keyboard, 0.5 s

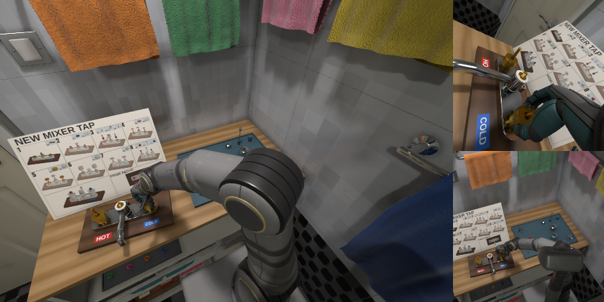R -272 552 324, 0 100 -1, -87 1 49, 32, tips 13 17 104, 20 61 105, 5 62 105. Base. Camera 624, 0 69 72, 100 0 0

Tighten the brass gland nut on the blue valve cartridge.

> e36 x15
